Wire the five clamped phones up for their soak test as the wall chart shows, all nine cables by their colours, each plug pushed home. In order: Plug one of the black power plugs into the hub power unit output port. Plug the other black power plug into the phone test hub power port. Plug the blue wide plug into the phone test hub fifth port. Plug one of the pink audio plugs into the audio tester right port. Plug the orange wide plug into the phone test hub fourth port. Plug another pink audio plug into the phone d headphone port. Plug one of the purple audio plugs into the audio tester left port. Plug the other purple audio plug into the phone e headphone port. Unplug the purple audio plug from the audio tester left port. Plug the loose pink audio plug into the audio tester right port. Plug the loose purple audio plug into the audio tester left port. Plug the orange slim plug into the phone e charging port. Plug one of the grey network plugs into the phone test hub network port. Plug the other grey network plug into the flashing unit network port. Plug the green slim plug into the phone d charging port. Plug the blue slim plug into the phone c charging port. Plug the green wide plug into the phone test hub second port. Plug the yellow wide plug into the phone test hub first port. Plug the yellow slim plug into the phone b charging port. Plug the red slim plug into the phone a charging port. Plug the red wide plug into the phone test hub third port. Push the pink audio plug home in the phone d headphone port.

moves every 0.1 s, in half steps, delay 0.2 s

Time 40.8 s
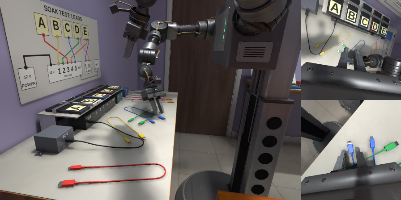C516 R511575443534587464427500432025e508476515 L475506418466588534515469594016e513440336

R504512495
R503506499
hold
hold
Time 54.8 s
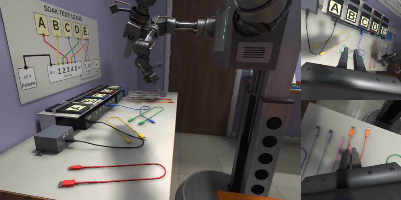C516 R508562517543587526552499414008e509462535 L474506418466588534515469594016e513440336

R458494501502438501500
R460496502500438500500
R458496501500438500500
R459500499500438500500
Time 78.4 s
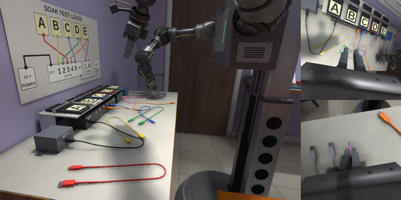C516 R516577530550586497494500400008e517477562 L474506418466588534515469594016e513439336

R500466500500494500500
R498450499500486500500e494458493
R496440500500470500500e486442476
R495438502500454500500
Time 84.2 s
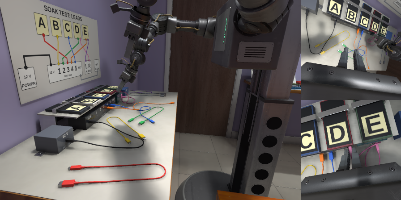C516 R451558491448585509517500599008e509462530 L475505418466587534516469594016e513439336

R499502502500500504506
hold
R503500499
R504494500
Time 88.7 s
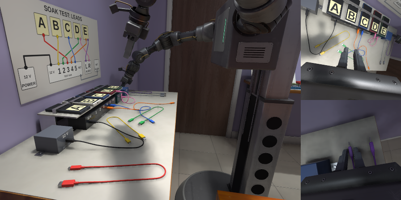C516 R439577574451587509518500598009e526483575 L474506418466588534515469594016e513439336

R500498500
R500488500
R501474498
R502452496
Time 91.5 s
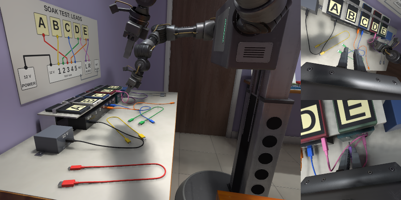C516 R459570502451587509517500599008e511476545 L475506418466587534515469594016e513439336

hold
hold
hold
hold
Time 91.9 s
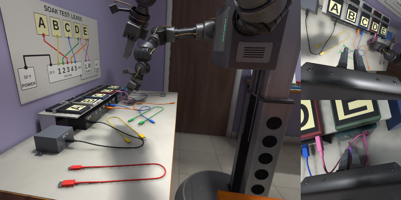C516 R459572502451587509517500599008e511478544 L474506418466588534515469594016e513439336

R496496498499500493500
R494494499499500488500
R496494500498500490500
hold
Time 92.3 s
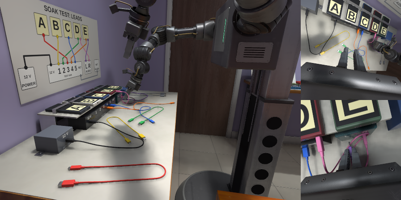C516 R458572502454588508517500599008e511477544 L474506418466588534515469594016e513439336

R497500501
R491500500
R487500501
R486500502
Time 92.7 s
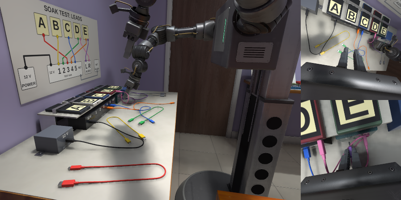C516 R457572502456589508517500599008e511477544 L474506418466588534515469594016e513439336

R485500504
R483500503
R483498503
R481498503
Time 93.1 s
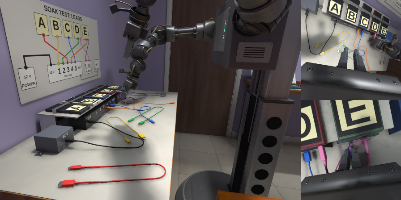C516 R455572502456590508517500599008e511477543 L475506418466588534515469594016e513439336

R477498503
R473500506500500504500
R473498506
hold
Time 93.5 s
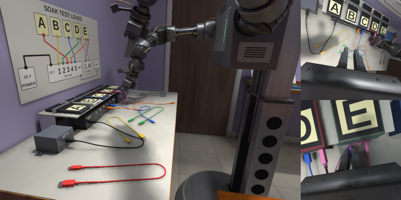C516 R454572502458590507517500599008e511477542 L475505418466587534516469594016e513439336

hold
hold
R479498504499502502500
R483498503499502497500
R479498504
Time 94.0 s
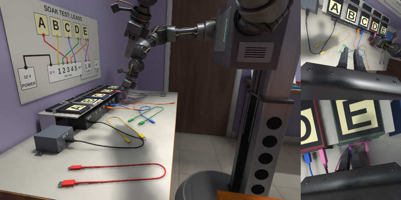C516 R454572502458591507516500599008e511477542 L475505418466587534516469594016e513439336

R474498504499500502500
R469496506
R464496506
R463496505
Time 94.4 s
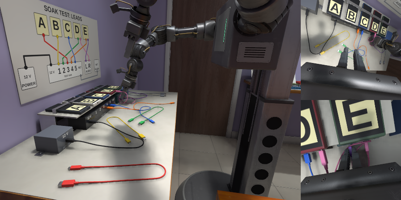C516 R454572502462592507516500599008e510477541 L475505418466587534516469594016e513439336

hold
hold
R459496508
R455496508
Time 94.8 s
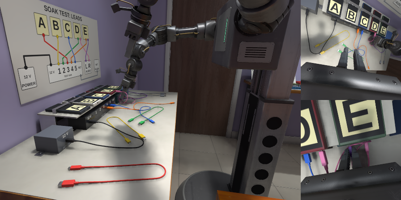C516 R454572502463593506516500599008e510477541 L476505418466587534516469594016e513439336

hold
hold
hold
hold
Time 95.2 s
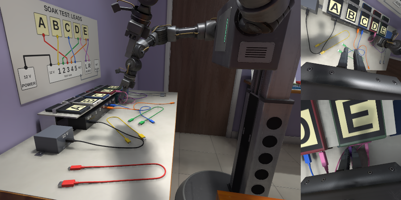C516 R453572503464593506516500599008e510478540 L476505418466587534516469594016e513439336

hold
hold
hold
hold
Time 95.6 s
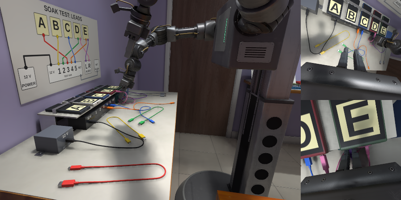C516 R452572503463593507517500599008e510478540 L475505418466587534516469594016e513439336

hold
hold
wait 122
R483496503
R496496500500500509510
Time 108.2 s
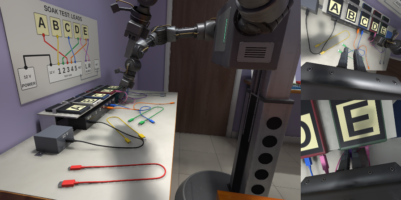C516 R452572503463593507517500599008e510478540 L475505418466587534516469594016e513439336

R498494499500500509506
hold
R496494500500500504500
R499494502
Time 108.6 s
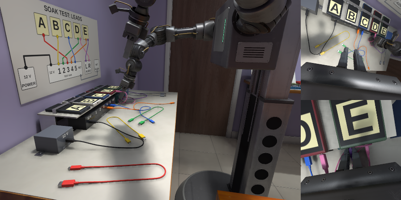C516 R452572502460592507517500599014e510477542 L474506418466588534515469594016e513439336

R504484502
R508470501501500503505e500470511
R516450503
R523434508500502500500
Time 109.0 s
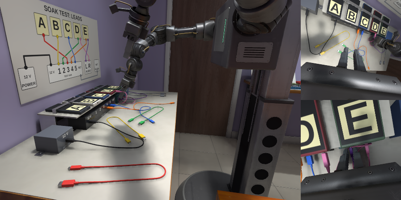C516 R453569503459591507517500599014e510475543 L474506418466588534515469594016e513439336

R516420529500508500500
R505420553501514503500
R495438581501518503500
R490466601501518503500
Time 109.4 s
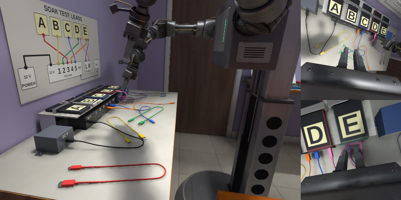C516 R456554508458591509522500598018e512464549 L475506418466587535515469594016e513439336

R489486613501520503500
R490494616501522503500e523492556
R491500614501524503500
R488500615503526503500
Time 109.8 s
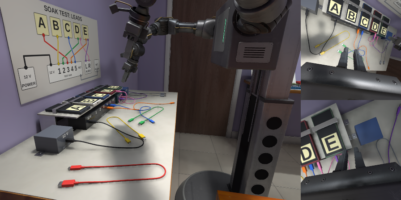C516 R454550529458590515535500594018e517461561 L474506418466588534515469594016e513439336

R489500613503526503500
R489500613503524503500
R491500614503524503500
R489502613503522503500
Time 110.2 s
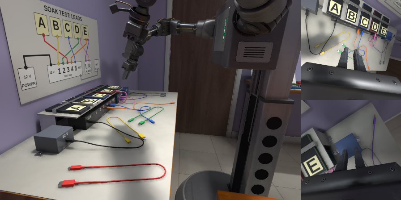C516 R452550552460589523551500586018e522462571 L474506418466588534515469594016e513439336

R487516608503522503500
R485532603503520503500e507524514
R483556578503516503500
R484572556501512503500
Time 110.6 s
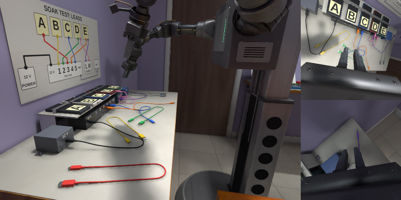C516 R449554576463587532564500577018e525465576 L475506418466587534515469594016e513439336

R487568529501508503500
R490548513
R495524502
hold
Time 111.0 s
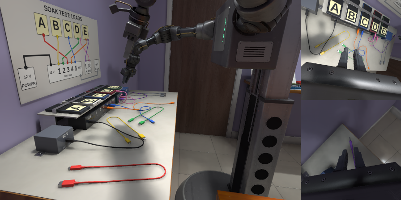C516 R446565582463587534568500573018e523475574 L474506418466588534515469594016e513439336

R501500498500500500500
hold
hold
R494514504
R489528510
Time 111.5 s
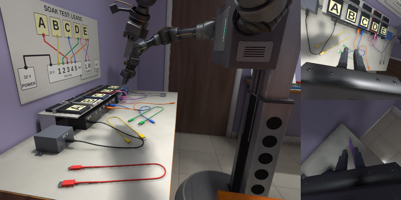C516 R446566582463587534568500573018e523475573 L474506418466588534515469594016e513439336

R485538515
R483538514
R485534513
R490524509
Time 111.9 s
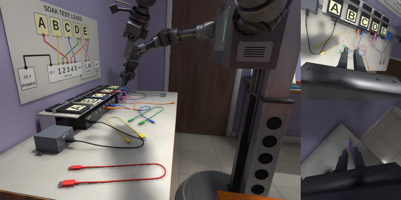C516 R444572584464587534568500573018e522481569 L474506418466588534515469594016e513439336

R494516508
R496514505
hold
hold
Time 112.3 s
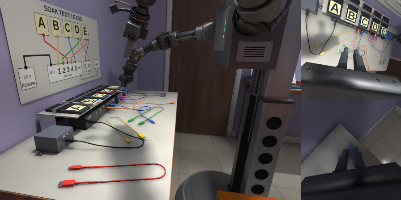C516 R442577586464587534568500573018e521485566 L474506418466588534515469594016e513439336

hold
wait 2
R499500502500500500482
hold
R500500500
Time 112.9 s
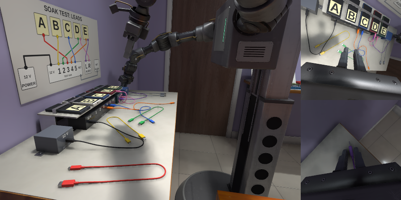C516 R442577586463587534568500573018e521486566 L474506418466588534515469594016e513439336

hold
R500498500
R500490500
R501476498
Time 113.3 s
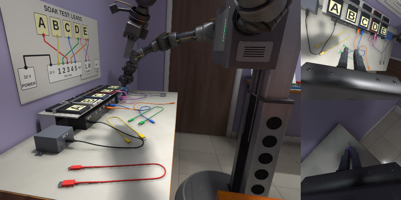C516 R442577586463587534568500573008e520486566 L474506418466588534515469594016e513439336

R502456496500498500500
R502440495500496500500
R504418486500492500500
R507404475500486500500
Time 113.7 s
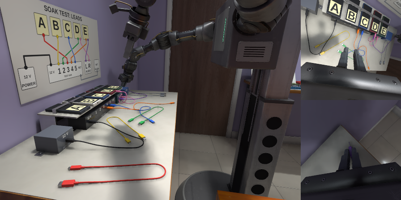C516 R442572586463587534567500574008e521480569 L474506418466588534515469594016e513439336

R516412448500482500500e516422529
R526432422501478498500
R532464403501476498500
R533486390498474499500
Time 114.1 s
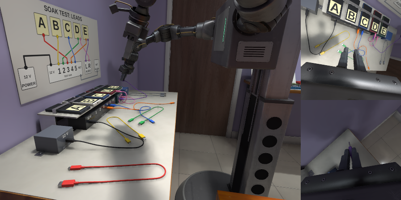C516 R444554578459586530560500580008e525465575 L474506418466588534515469594016e513439336

R535498386498472499500
R535500386498472499500
R537500387500472500500
R538500385500474500500e482490470
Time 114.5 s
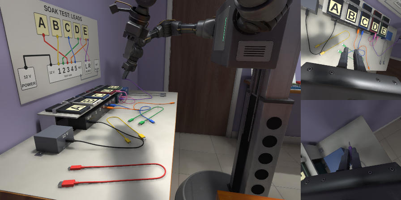C516 R451551557455586522544500590008e525462575 L474506418466588534515469594016e513439336

R538500385500476500500e478490462
R536502389499478497500e476492456
R533504392498480499500
R530508402500484500500
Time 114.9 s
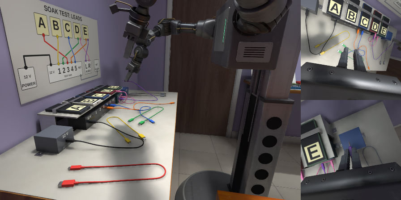C516 R458551534452586514528500596008e521461568 L474506418466588534515469594016e513439336

R521516424500488500500
R509522449
R500528476
R494524493500498500500
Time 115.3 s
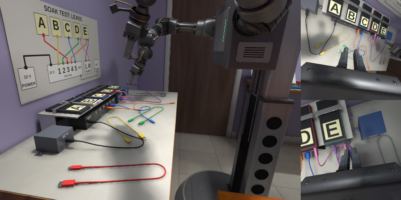C516 R463554516451587509518500598008e516463560 L474506418466587534515469594016e513439336

R496516500
hold
hold
hold
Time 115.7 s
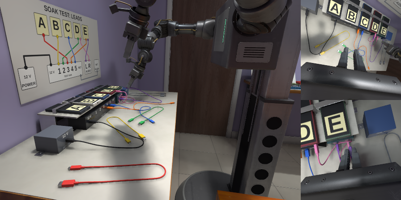C516 R463558515451587508517500599008e515466558 L474506418466588534515469594016e513439336

R496498500
R490498502500502500500
R486498502
R484500502
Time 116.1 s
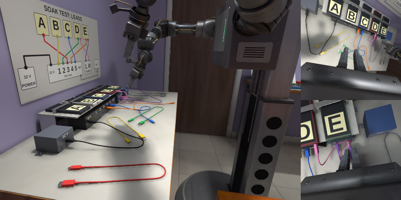C516 R462557515451587509517500599008e515466558 L474506418466588534515469594016e513439336

R484500502
R483500503
R485500504
R483500503
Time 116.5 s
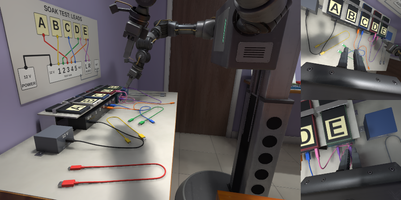C516 R459557515451587509517500598008e515466557 L474506418466588534515469594016e513439336

R483498503499500502500
R479498504
R479498504
R476500505
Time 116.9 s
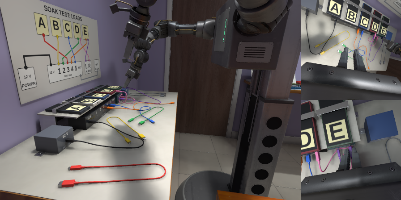C516 R457557516452587508517500599008e515466557 L475506418466587534515469594016e513439336

R476500505
hold
hold
hold
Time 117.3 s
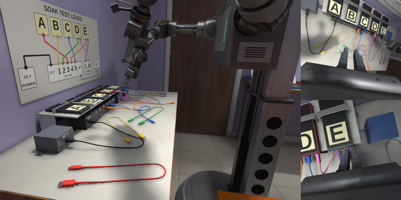C516 R455557516452588508517500599008e515467557 L475505418466587534516469594016e513439336

R492500503
R497500501500500504510
R500500500501500503506
hold
hold
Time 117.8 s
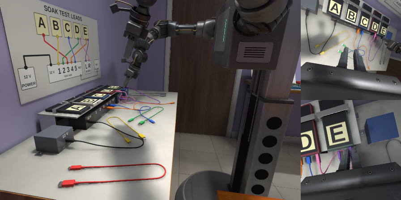C516 R455557516451587508517500599017e515466557 L474506418466588534515469594016e513439336

R505494498
R519470491e504472502
R532448477e501456494
R533462445e489468465
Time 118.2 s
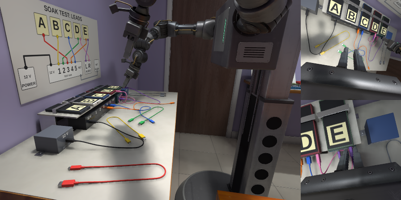C516 R457556515451587508517500599014e515465557 L474506418466588534515469594016e513439336

R525496419
R507538431
R491560461
R487560490
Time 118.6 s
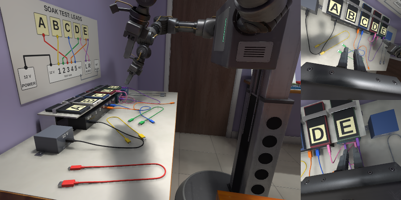C516 R461553503451587509517500599014e512463548 L475506418466587534515469594016e513439336

R493542501
R497520503
hold
hold
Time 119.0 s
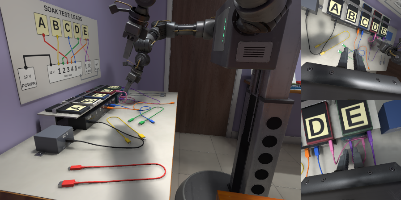C516 R459562502451587509517500598014e511470545 L474506419466588534515469594016e513439336

hold
hold
R495510502
R490520502
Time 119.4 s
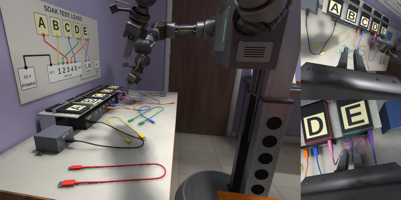C516 R459562502451587509517500599014e511470545 L474506418466588534515469594016e513439336

R484530502
R481530504
R483530503499500502500
R488524503
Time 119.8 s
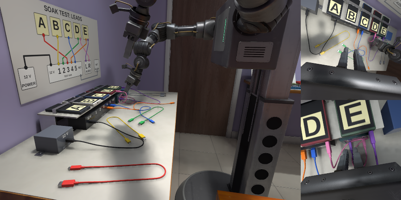C516 R457567502451587509517500599014e511474544 L474506418466588534515469594016e513439336

R490518502
R493514501
hold
hold
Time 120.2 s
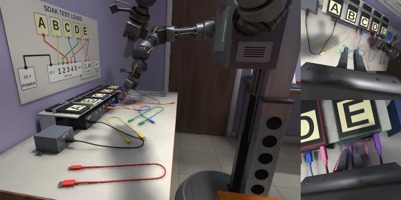C516 R454572503451586508517500599014e511477544 L474506418466588534515469594016e513439336

hold
R499498502500500500486
hold
hold
hold
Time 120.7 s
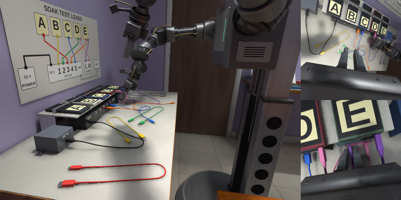C516 R454572503451587508517500599008e511478544 L474506418466588534515469594016e513439336

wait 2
R506500501
R513500499
R519500497
R523500497
